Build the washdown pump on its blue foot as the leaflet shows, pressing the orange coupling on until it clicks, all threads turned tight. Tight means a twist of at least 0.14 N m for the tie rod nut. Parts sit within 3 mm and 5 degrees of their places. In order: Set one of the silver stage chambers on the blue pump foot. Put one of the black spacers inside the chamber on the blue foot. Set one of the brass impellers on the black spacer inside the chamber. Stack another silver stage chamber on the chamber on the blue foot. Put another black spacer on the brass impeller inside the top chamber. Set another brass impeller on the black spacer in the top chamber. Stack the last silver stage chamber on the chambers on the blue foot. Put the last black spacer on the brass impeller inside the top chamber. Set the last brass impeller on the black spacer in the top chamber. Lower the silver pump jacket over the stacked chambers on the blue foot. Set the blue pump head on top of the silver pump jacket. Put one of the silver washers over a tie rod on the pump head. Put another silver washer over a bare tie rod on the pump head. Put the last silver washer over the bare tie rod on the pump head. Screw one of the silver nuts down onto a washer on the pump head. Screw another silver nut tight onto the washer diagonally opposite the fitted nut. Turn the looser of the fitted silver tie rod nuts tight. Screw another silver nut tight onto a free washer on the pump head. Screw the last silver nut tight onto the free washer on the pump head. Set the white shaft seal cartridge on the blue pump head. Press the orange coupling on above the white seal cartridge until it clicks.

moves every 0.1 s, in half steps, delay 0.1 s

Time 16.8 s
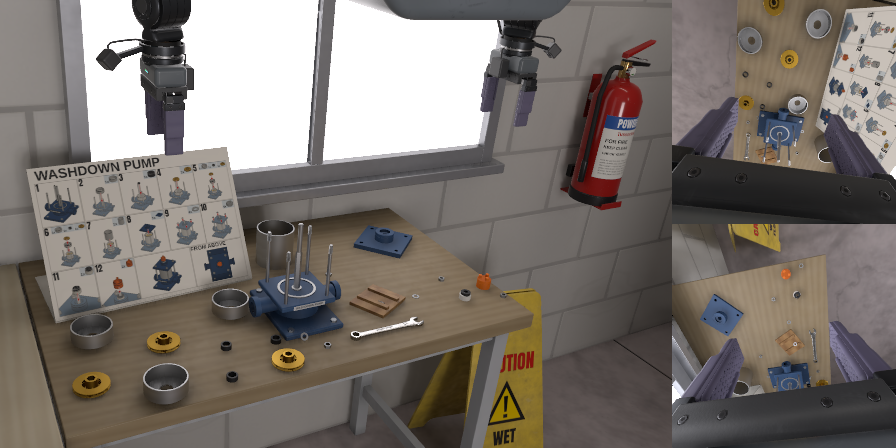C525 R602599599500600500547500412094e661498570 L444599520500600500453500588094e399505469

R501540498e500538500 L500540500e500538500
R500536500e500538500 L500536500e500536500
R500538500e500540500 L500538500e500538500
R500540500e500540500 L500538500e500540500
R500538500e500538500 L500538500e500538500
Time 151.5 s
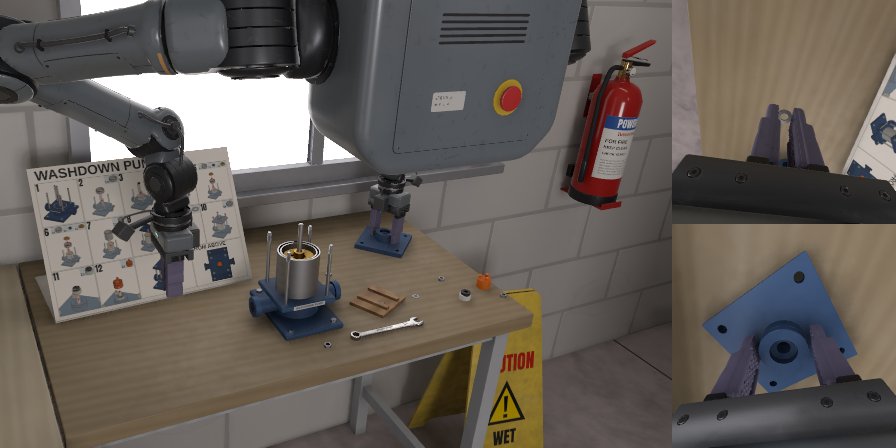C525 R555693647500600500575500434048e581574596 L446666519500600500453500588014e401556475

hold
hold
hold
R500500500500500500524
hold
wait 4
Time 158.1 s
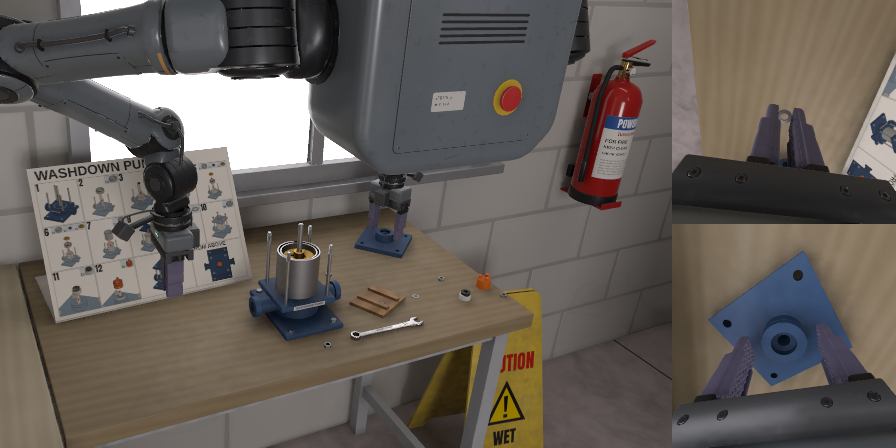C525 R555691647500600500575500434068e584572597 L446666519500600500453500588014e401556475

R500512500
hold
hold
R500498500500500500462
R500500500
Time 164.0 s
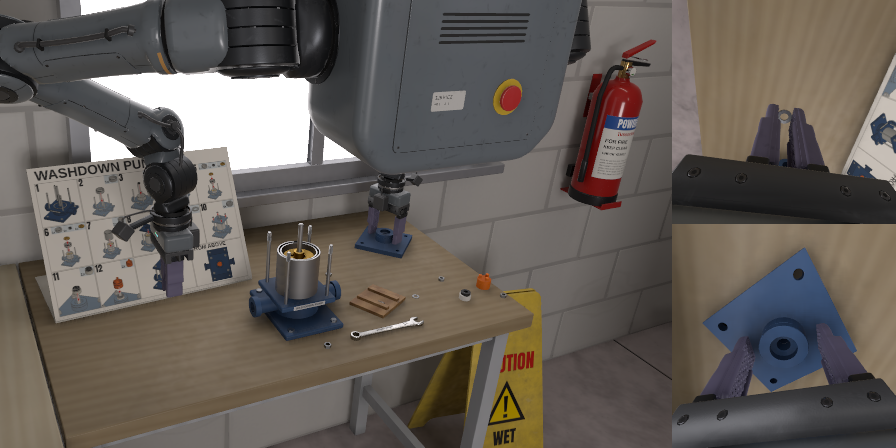C525 R555691647500600500575500434068e583572597 L446666519500600500453500588014e401556475

R499458502
R500460500
R500466500
R501478498
R500490500
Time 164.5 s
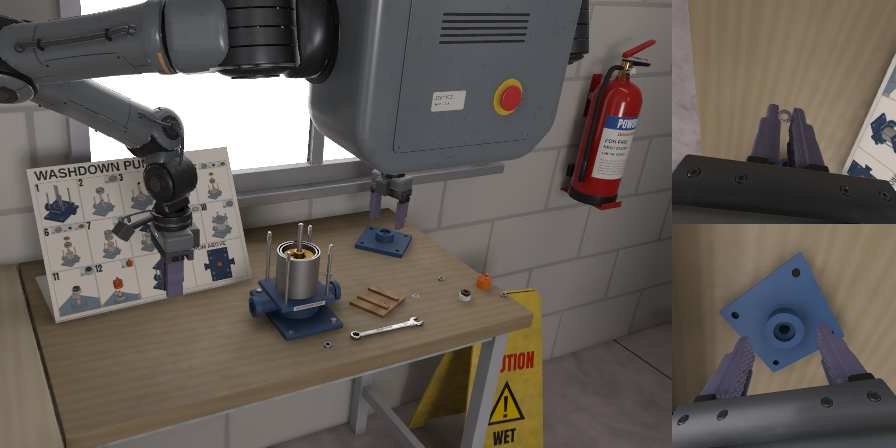C525 R555682647500600500575500434068e589564600 L446666519500600500453500588014e401556475

hold
hold
hold
R500514500
R500528500
R499532497
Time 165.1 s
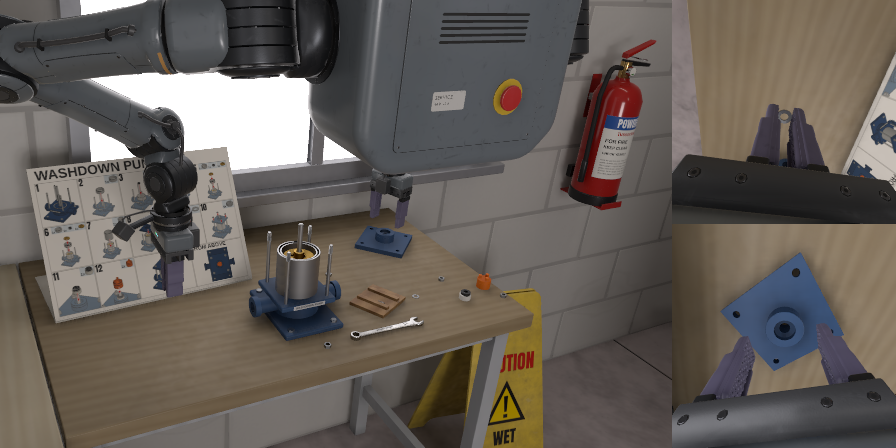C525 R555683647500600500575500434068e587567599 L446666519500600500453500588014e401556475

R498528499
R500526500
R500526500
R500524500
R500520500
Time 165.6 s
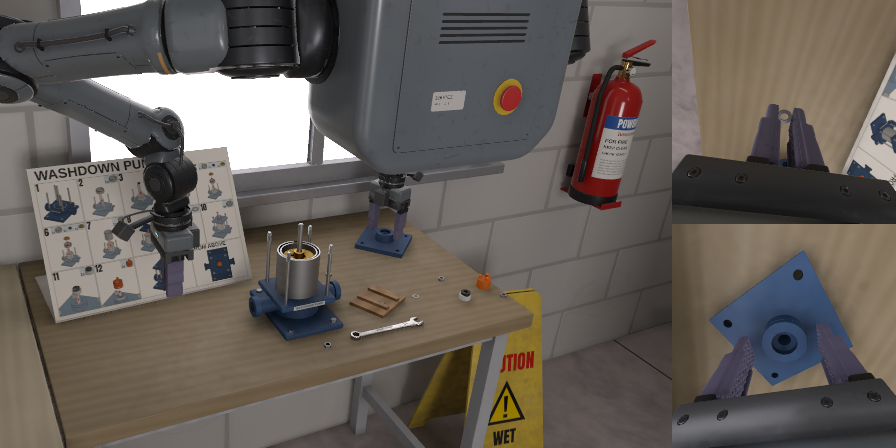C525 R555691647500600500575500434068e582573596 L446666519500600500453500588014e401556475

R499512502
hold
hold
R502500501500500500462
hold
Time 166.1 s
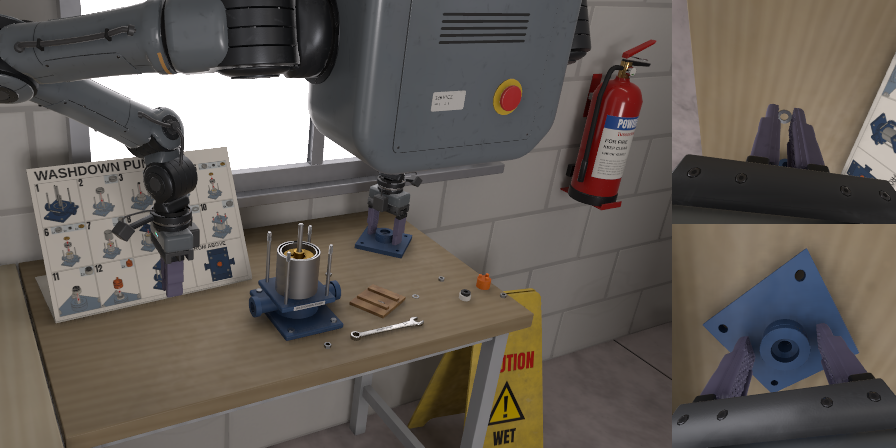C525 R555693647500600500575500434068e580575595 L446666519500600500453500588014e401556475

hold
hold
hold
hold
hold
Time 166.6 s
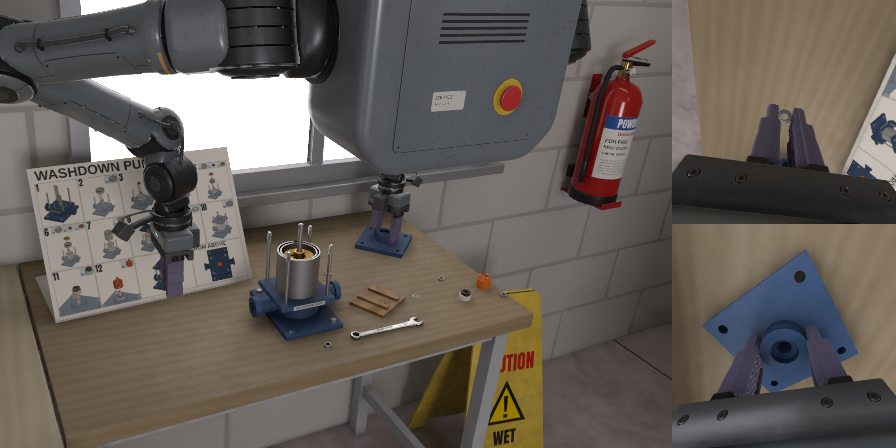C525 R555693647500600500575500434044e580575595 L446666519500600500453500588014e401556475

hold
hold
hold
R498498499500500500524
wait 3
R502500501
hold
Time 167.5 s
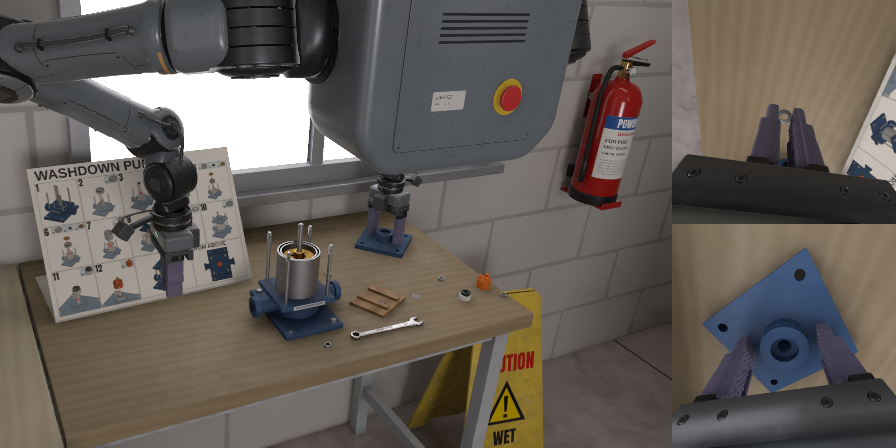C525 R554693647500600500575500434068e581575595 L446666519500600500453500588014e401556475

R500494500
R500480500
R501466503
R502458501
R500460500
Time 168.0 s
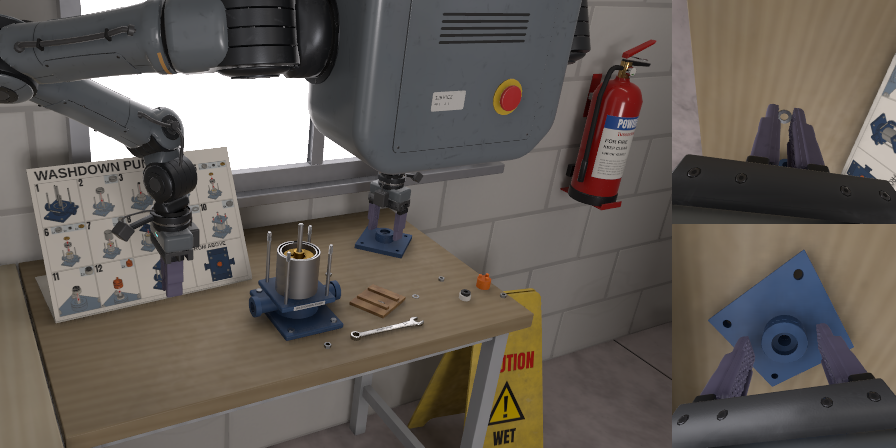C525 R555689647500600500575500434068e584571597 L446666519500600500453500588014e401556475

R500466500
R501478498
R500490500
hold
hold
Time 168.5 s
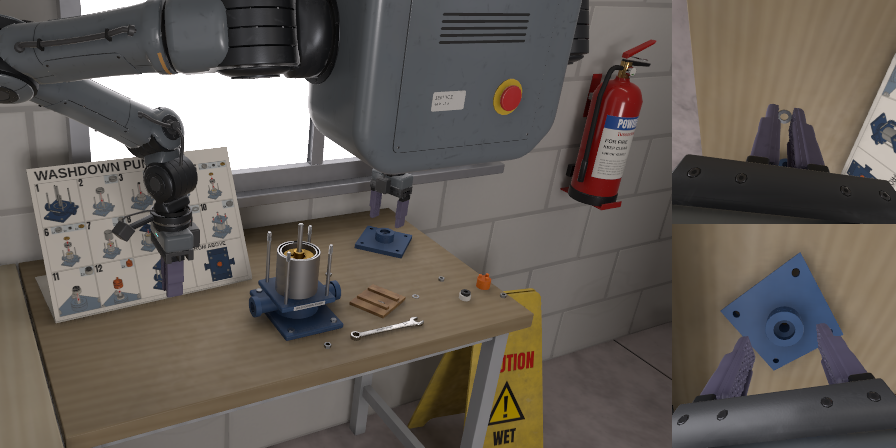C525 R555681647500600500575500434068e589565600 L446666519500600500453500588014e401556475

R501514498
R501528498
R499532497
R497528501
R500526500
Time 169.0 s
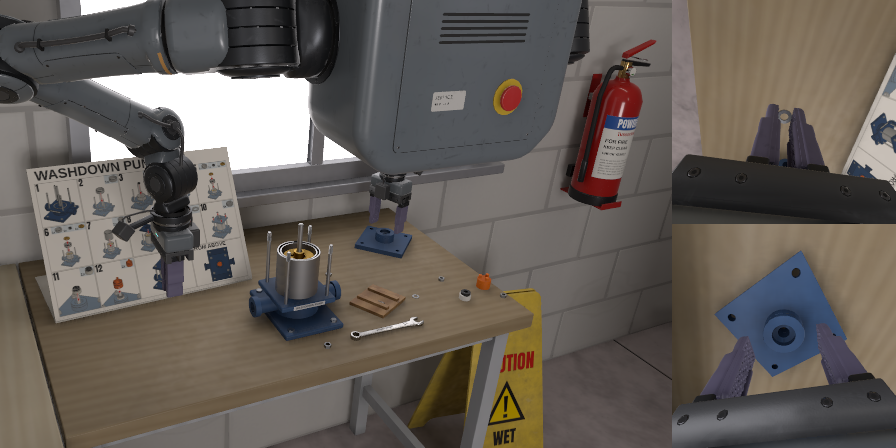C525 R555687647500600500575500434068e585570598 L446666519500600500453500588014e401556475

R500526500
R500524500
R500520500
R500512500
hold
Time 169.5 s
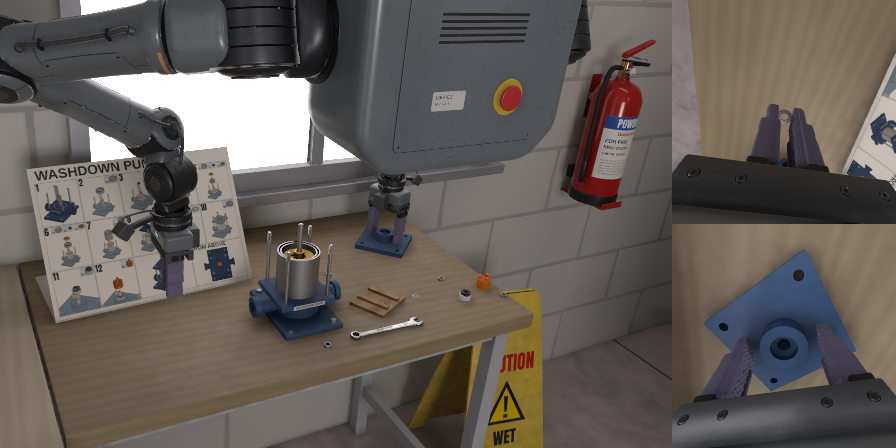C525 R555693646500600500575500434068e581575595 L446666519500600500453500588014e401556475

hold
R500500500500500500462
hold
hold
hold
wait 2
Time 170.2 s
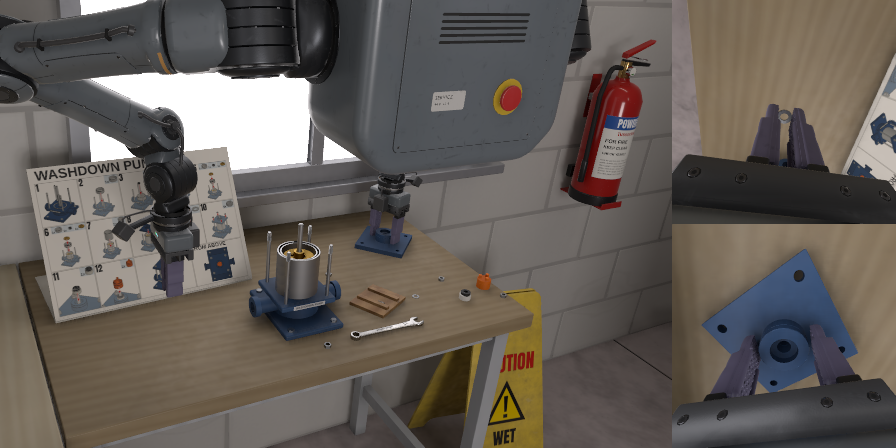C525 R555693647500600500575500434044e581575595 L446666519500600500453500588014e401556475

hold
hold
hold
hold
R500500500500500500524
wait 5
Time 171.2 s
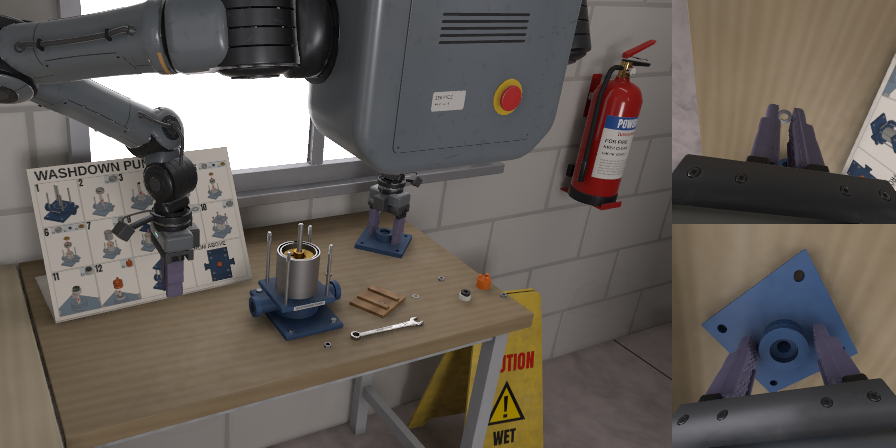C525 R555693647500600500575500434068e581575595 L446666519500600500453500588014e401556475

R500492500
R500478500
R501466503e525462520
R501458503
R500460500
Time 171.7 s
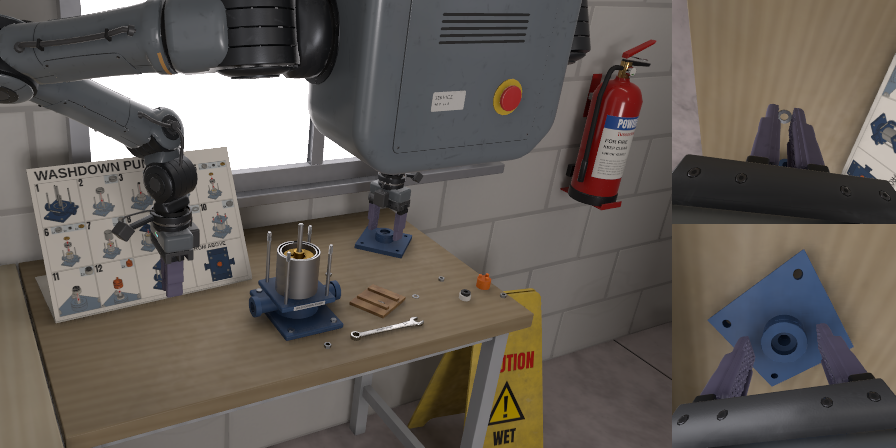C525 R555688647500600500575500434068e586568599 L446666519500600500453500588014e401556475

R500466500
R500478500
R500490500
hold
hold
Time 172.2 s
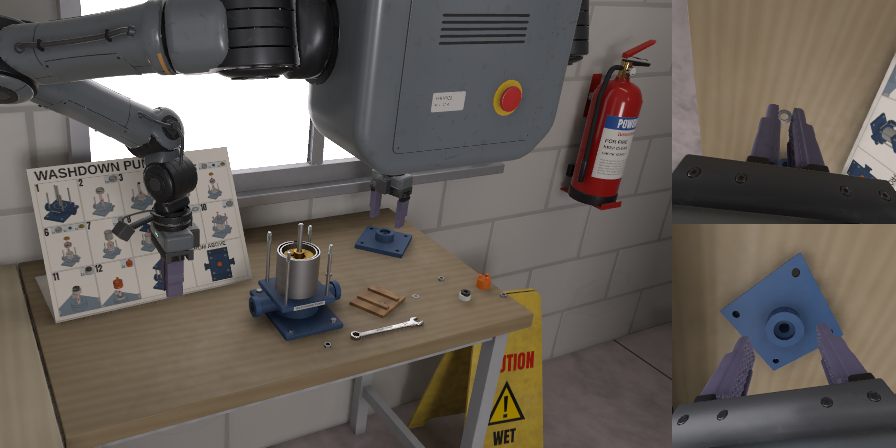C525 R555682647500600500575500434068e589564600 L446666519500600500453500588014e401556475

hold
R500514500
R500526500
R499532497
R501530498
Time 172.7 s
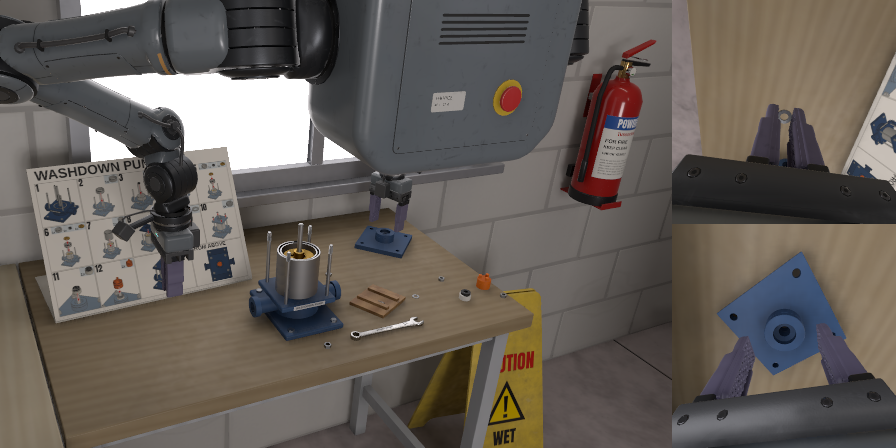C525 R555686647500600500575500434068e586568599 L446666519500600500453500588014e401556475

R500526500
R500526500
R499524502
R500520500
R500510500
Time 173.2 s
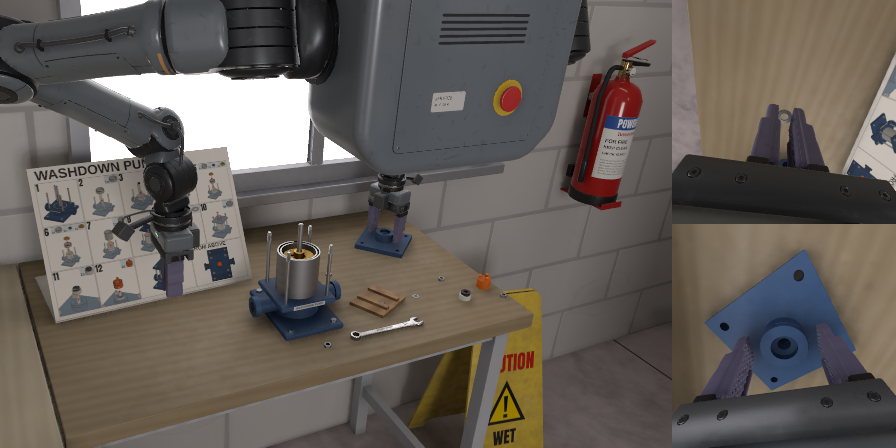C525 R554693647500600500575500434068e581574596 L446666519500600500453500588014e401556475

R502504501
hold
R500500500500500500462
hold
hold
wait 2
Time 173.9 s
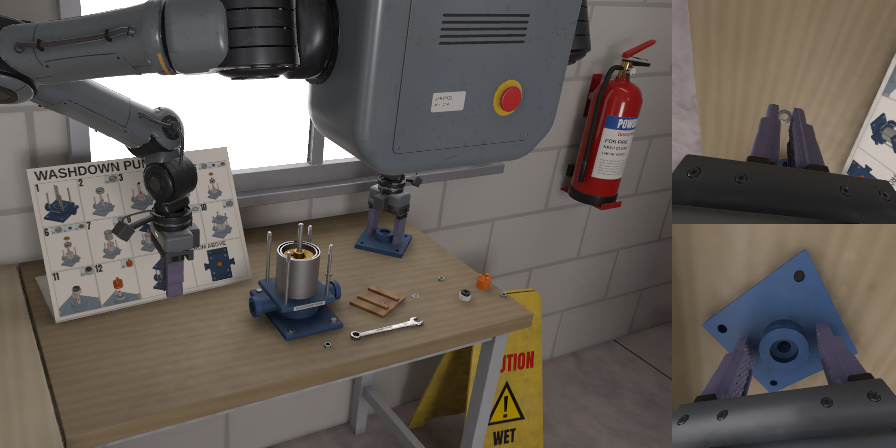C525 R555693647500600500575500434061e581575596 L446666519500600500453500588014e401556475

hold
hold
hold
R500496500 L500496500
R500482500e502482501 L500482500e499482502
R500464500e504462502 L500466500e499466502
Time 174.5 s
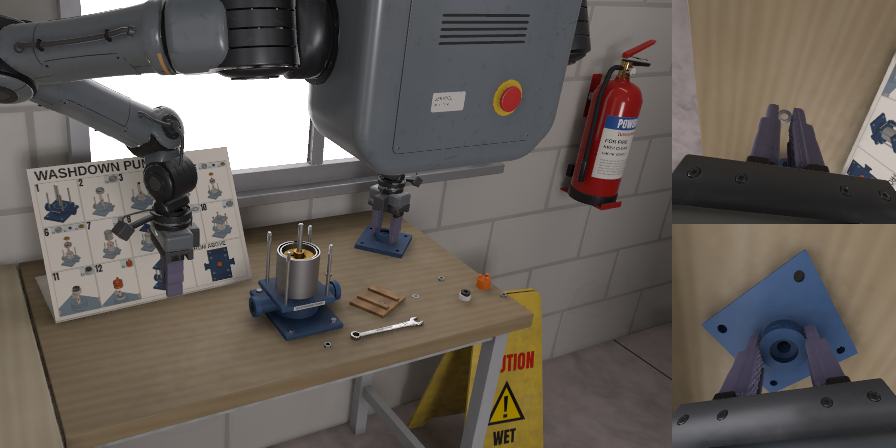C525 R555693646500600499575499434044e581574595 L446664519500600500453500588014e401555475

R498444508e510446507 L501454503e500458500
R498438512e513444509 L500454504e499460497
R500440509e515444510 L500460504e500462500
R499450502e511452506 L501466503e502466501
R499456502e505458503 L501466503e502466501
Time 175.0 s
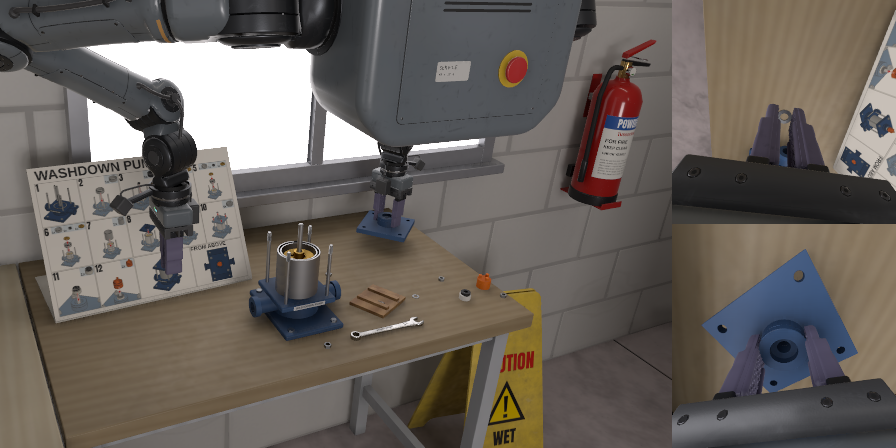C525 R555681646500600500575500434044e582563597 L446653519500600500453500588014e401546475

R500462504e500462500 L501470503e501466503
R500474504e493474496 L501484503e503476504
Re490498493
R499492502e495502497
Re503498504
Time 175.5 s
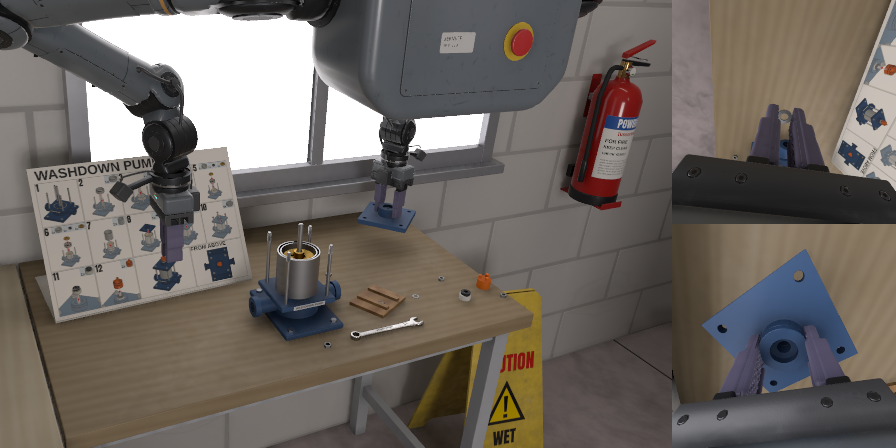C525 R555676646500600499575499434044e580558595 L446648519500600500453500588014e401539475

Re505494507
Re505494507
Re503494506
Re503494506
R496484495500502500500e513484514
R486474484500506500500e528472520
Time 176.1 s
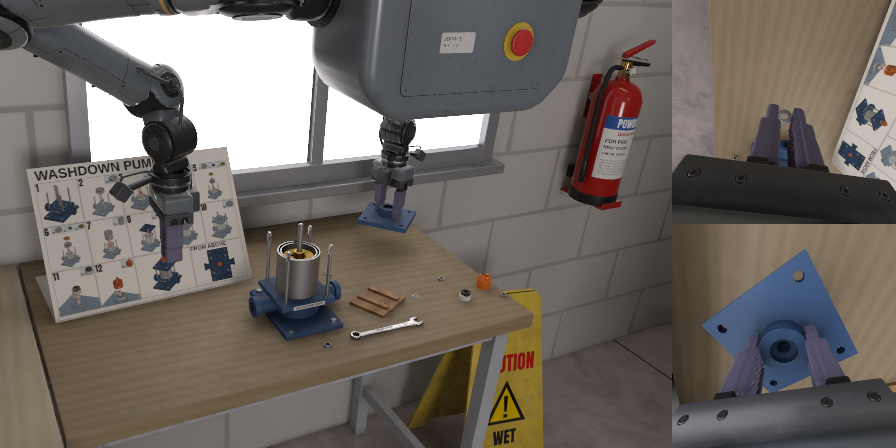C525 R555676646500600500575500434044e582557596 L446648519500600500453500588014e401539475

R477460467502510501500e543460525
R467446451501514503500e554446527
R461438441499516502500e547456523
R457436436497518501500e537466515
R454434433499518502500e527470512 L499498502
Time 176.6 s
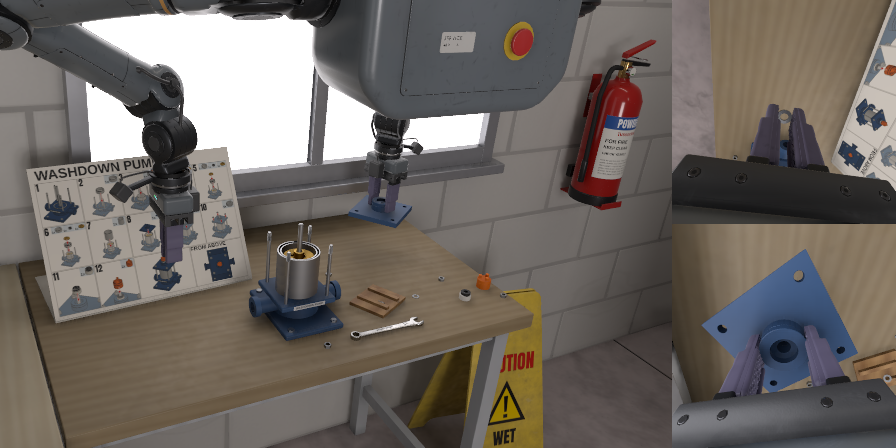C525 R547665633500600500566500425044e593546601 L446648519500600500453500588014e401539475

R456434433500518500500e519472508
R456436433500518500500e511478506
R455438431499518502500e502484505
R455442428499520502500e493484505
R455446428499520502500e486488504
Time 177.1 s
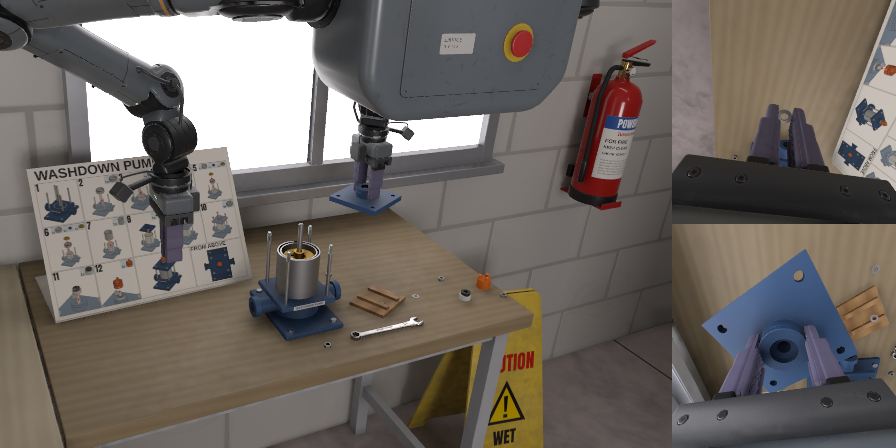C525 R535649614500600500551500414044e596540602 L446648519500600500453500588014e401539475

R451452426499518502500e476494503
R450456423498518499500e468498501
R449462421498518499500e455502499
R448468420500518500500e452504497
R449474418499518502500e441498496
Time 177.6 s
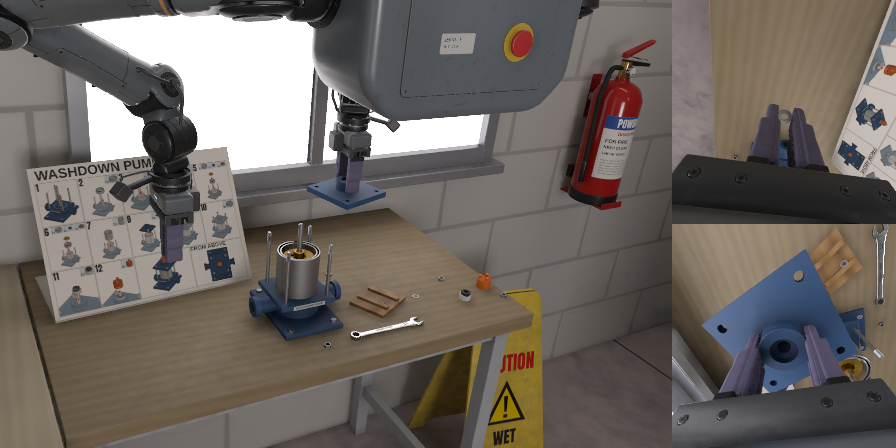C525 R522639593500600500535500406044e586541602 L446648519500600500453500588014e401539475

R449478418499518502500e430486495
R448482420500520500500e423486491
R448484420500524500500e417484485
R451490422499522502500e424496480
R455498428499514502500e432506475
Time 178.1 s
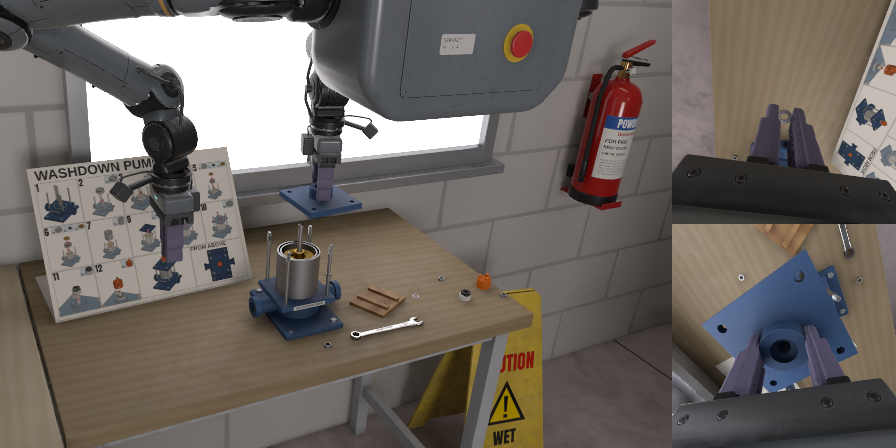C525 R507636570500600500515500401044e566539599 L446648519500600500453500588014e401539475

R468508449498508499500e443498479
R482514474500502500500e462492486
R496510495e485498494
Re496500498
R499492502
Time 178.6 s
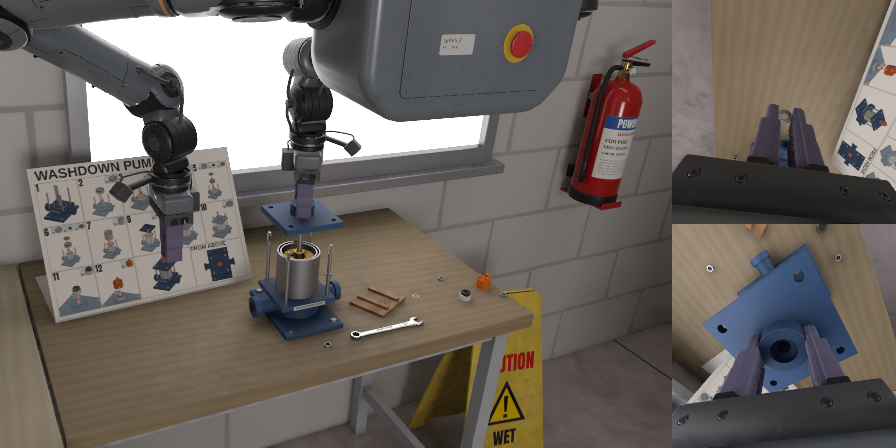C525 R502641560500600500510500401044e558540595 L446648519500600500453500588014e401539475

hold
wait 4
R498492504
hold
hold
hold
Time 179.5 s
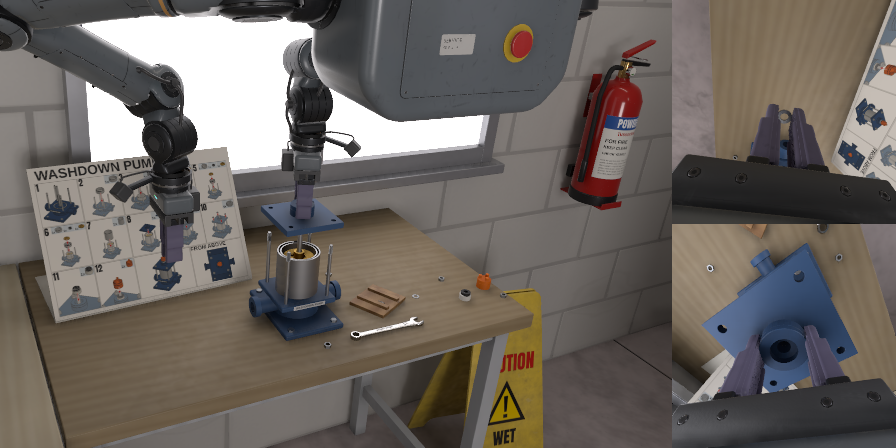C525 R501641560500600500510500401044e558540595 L446648519500600500453500588014e401539475

R499498497500502500500
R499508497
R499514497500502500500
R499516502
R501520503
R501522503e495512493
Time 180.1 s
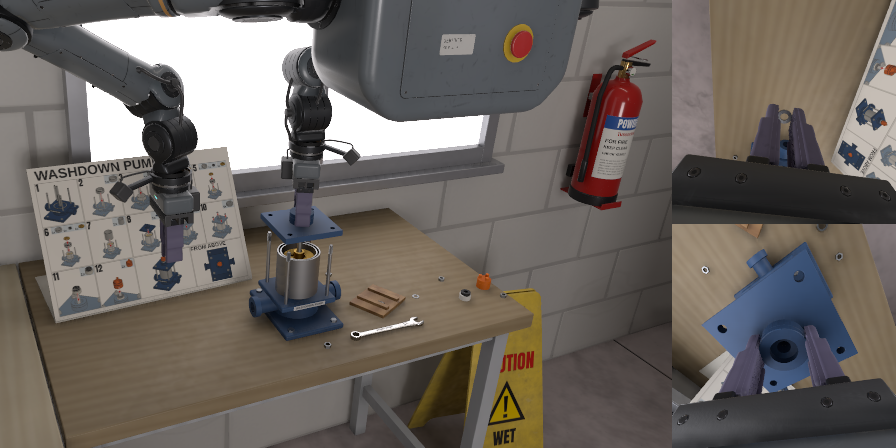C525 R501645560500600500509500400044e557543594 L446648519500600500453500588014e401539475

R497518501e494508494
R497510501e496506495
R499504502e499506497
R499500502e498502499
R500498500e498500499
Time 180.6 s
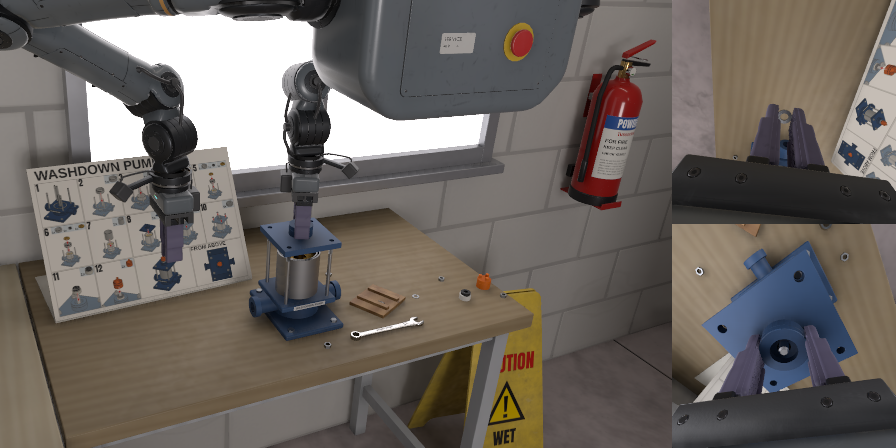C525 R501652560500600500509500400044e557547593 L446648519500600500453500588014e401539475

Re498496499
hold
hold
R499502502
R499510502
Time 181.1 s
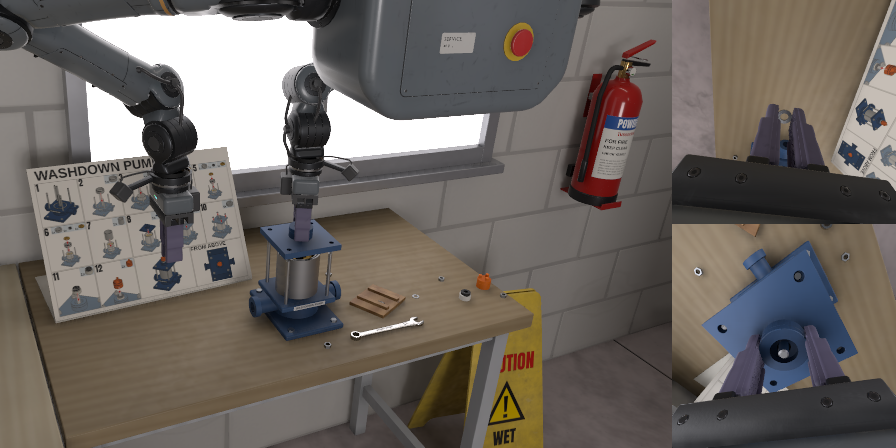C525 R502652560500600500509500400044e557547592 L446648519500600500453500588014e401539475

R499514502
R497510501
R499506502
R502508501500500500516
R500504500
